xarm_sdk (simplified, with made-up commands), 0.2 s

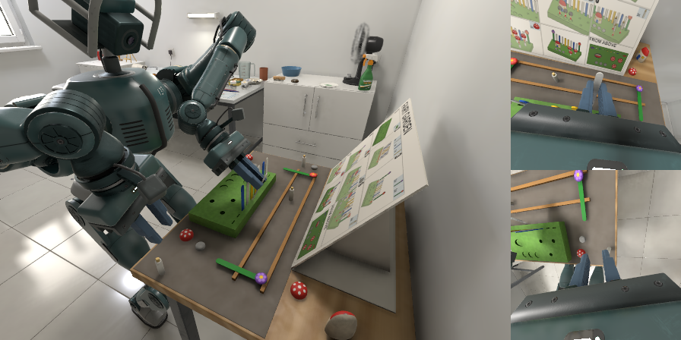R 401 -262 132, 10 26 -96, 16 -96 -24, 24. L 485 -43 117, 80 1 -60, 1 -100 -1, 11. Base. Camera 671 -448 432, -37 76 -54, 90 44 0
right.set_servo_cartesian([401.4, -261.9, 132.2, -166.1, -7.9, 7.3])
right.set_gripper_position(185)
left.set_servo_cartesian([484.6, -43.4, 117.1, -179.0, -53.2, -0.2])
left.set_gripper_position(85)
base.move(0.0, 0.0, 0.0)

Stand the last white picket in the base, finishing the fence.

right.set_servo_cartesian([401.4, -262.1, 132.4, -166.1, -8.0, 7.3])
left.set_servo_cartesian([462.7, -75.2, 108.8, -179.9, -68.8, 0.5])
left.set_gripper_position(0)
